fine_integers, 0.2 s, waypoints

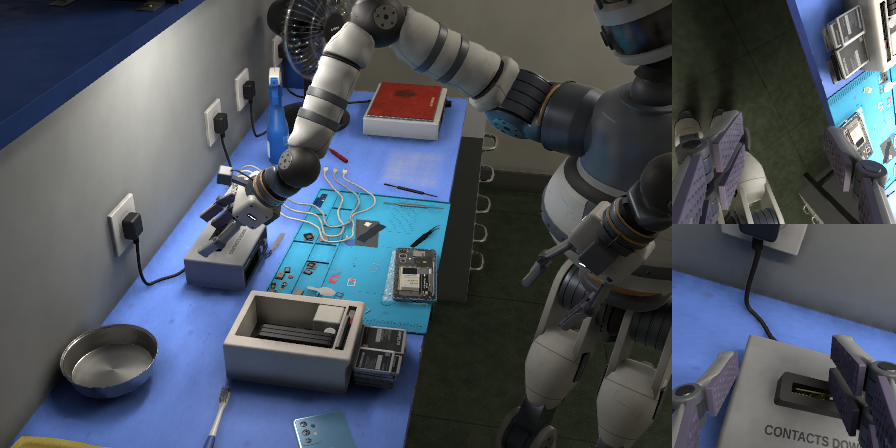R 432 -567 862, 34 -66 -67, -76 -62 22, 68. L 329 37 968, 5 -47 -88, 7 -88 47, 60. Camera 1120 366 1576, -63 -58 -52, -67 74 -1
43195,-56691,86197,22842,-9514,8396,6810,32861,3707,96810,26497,1119,414,6049

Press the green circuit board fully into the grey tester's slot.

42859,-56733,85954,23201,-10255,8543,6568,32988,3546,96973,26513,1110,449,6049
